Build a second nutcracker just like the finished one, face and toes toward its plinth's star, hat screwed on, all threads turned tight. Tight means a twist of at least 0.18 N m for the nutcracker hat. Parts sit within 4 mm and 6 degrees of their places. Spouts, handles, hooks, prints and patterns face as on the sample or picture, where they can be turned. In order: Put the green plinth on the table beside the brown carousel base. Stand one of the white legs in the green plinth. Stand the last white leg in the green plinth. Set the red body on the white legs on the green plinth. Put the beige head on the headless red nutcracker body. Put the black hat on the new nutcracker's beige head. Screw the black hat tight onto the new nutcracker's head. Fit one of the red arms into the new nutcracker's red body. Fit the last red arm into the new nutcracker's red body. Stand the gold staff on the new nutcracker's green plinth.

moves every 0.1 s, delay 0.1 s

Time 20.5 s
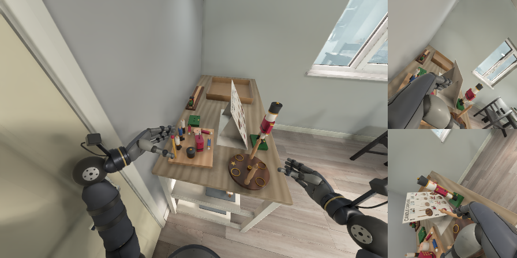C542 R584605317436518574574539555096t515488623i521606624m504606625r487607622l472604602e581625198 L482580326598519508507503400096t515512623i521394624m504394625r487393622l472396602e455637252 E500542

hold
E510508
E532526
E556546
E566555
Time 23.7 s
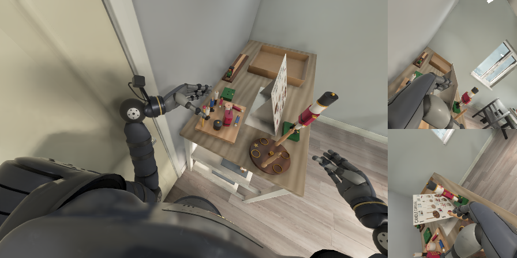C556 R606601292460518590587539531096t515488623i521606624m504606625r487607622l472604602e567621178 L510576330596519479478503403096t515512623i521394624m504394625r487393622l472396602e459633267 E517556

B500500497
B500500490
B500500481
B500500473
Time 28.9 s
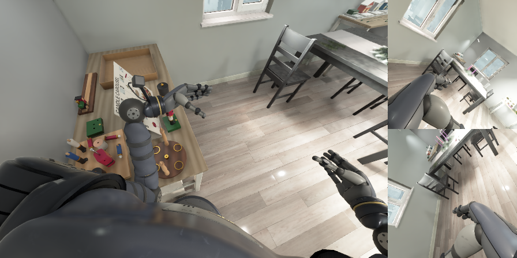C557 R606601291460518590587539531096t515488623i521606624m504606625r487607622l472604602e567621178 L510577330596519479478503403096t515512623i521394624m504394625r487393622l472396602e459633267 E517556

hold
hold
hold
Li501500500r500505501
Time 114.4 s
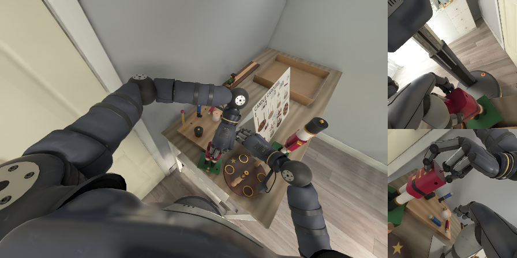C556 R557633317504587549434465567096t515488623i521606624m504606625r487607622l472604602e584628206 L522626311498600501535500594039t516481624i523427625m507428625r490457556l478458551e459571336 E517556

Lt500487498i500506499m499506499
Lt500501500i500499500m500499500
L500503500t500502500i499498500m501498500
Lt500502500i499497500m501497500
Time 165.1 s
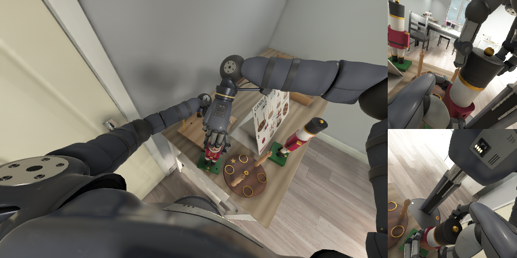C556 R522603312500600500472500404058t515510625i524583625m506583625r490540566l478539559e590541297 L523632313472555422406500534059t516491624i523417625m507417626r490457556l478458551e448605319 E517556

R501500501500454499500e467496511
R500500500500459499500t500505500i499495500m500495500
R500500500501469499500
R500500500500480500500i500495500m500495500
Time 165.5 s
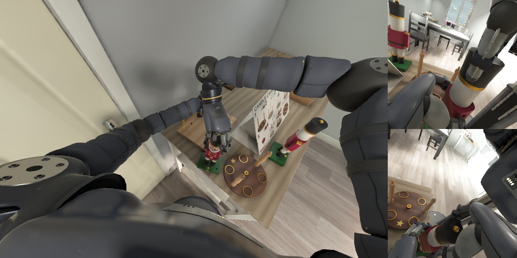C556 R522603313500600499538500407056t515511625i524582625m506582626r490540566l478539559e577540301 L523632313472555422406500534059t516491624i523417625m507417626r490457556l478458551e448605319 E517556

R501500500500491500500t500504500i500501500m500501500
Rt500504500i500501500m500501500
Rt500500499i500499500m500499500
Rt500503500i500496500m500495499r500500499
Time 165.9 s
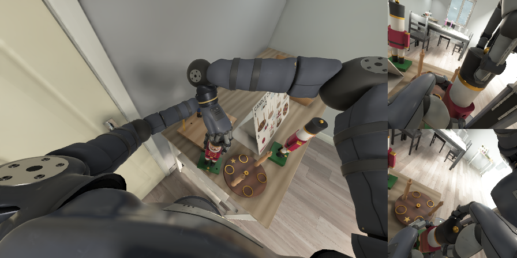C556 R522603312500600500554500416050t515516625i524581625m506581626r490540566l478539559e575541302 L523632313472555422406500534059t516491624i523417625m507417626r490457556l478458551e448605319 E517556

R500500500500510500500t501508499i500493499m500492498r500500497l501500497e503498499
R500500500500530500500t501511499
R501500500500545500500r500500497e525502493
R501500500500550500500t501511499i499494500m500493499r500500497l501500498
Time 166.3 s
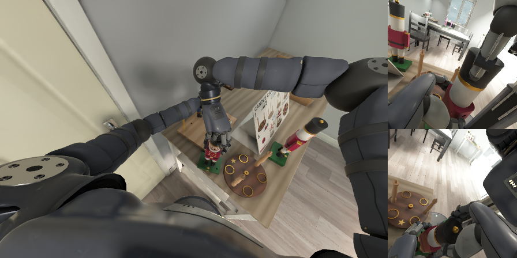C556 R522603312500600500527500404047t515516624i524578625m506578625r490540563l479539557e577541301 L523632313472556422406500534059t515491624i523417625m507417626r490457556l478458551e448605319 E517556

R501500500500551500500l501500498e536499486
R500500500500551501500t501511498r500500497l500500498
R500500500500541501500l500500498 Lt501469494i499516498
R500500500500521501500r500501497l500500498e516497491
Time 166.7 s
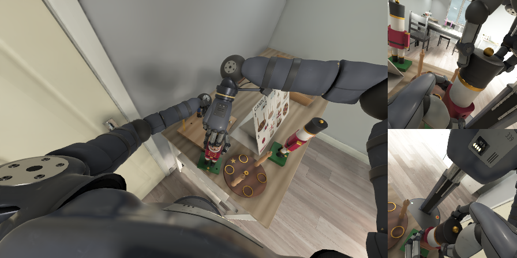C556 R522603313500600500454500411046t515517624i524578626m506578625r490540560l479539554e592541296 L523632313472555422406500534059t515491624i523417625m507417626r490457556l478458551e448605319 E517556

R500500500500506500500
Rr500501498l500501498
hold
R500500500500509500500t501518497i499491499m500491498r499501499
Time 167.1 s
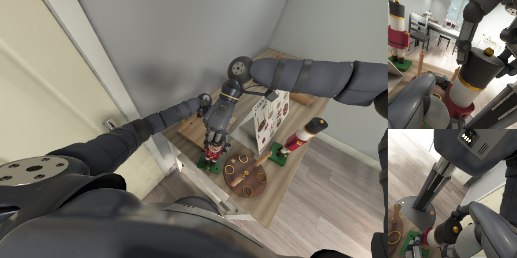C556 R522603312500600500444500417046t515516624i524578626m506578625r490541557l479540552e596540293 L523632313472555422406500534059t515491624i524417625m507417626r490457556l478458551e448605319 E517556

R501500500500528500500t502528493i499486497m500486496r499502499l500501500
R501500500501533500500t502529493e524494483
R501500500501519500500t502530493i498485497m499485496l500501500
Rl500501499
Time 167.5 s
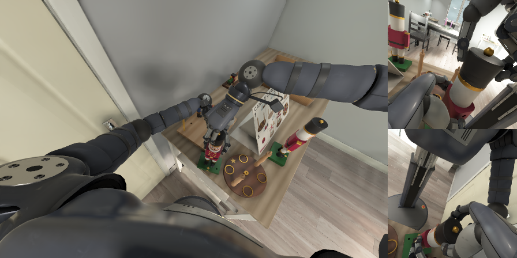C556 R522603312500600500422500438045t515517624i525577625m507577625r490543556l478541552e603539289 L522632313472555422406500534059t515491624i524417625m507417626r490457556l478458551e448605319 E517556

hold
hold
R500500500500521500500
R501500499500538500500e521484479
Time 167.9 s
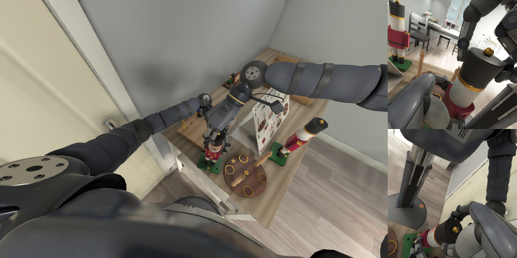C556 R522603313501600500417501445045t515517624i524577625m506577625r490543556l478542551e604538288 L523632313472555422406500534059t515491624i524418625m507417626r490457556l478458551e448605319 E517556

R501500499500527501500
R500500500500509501500
hold
hold
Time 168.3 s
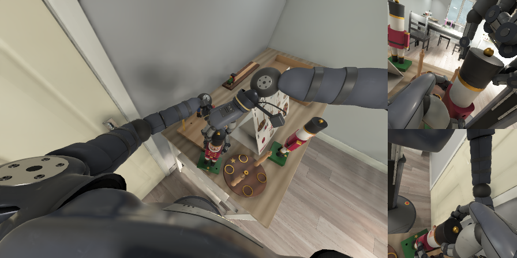C556 R522603313500600500403500475045t515517624i524577625m506577625r490543556l478542551e609534282 L522632313472556422406500534059t515491624i524417625m507417626r490457556l478458551e447605320 E517556

R500500500500521500500e505483490
R501500499500538500500
R501500498500527501500
R500499499500509501500
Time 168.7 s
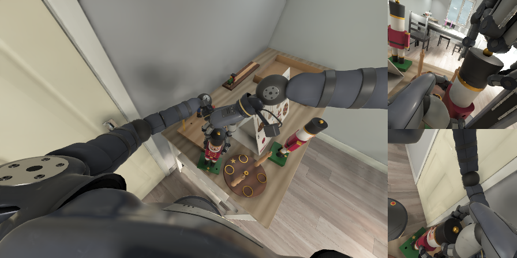C556 R522603313500600500400500503045t515517624i524577625m506577625r490543556l478542551e610527278 L523632313472555422406500534059t515491624i524418625m507417626r490457556l478458551e448605319 E517556

R499499501500502500500
hold
hold
L500500499501500500500
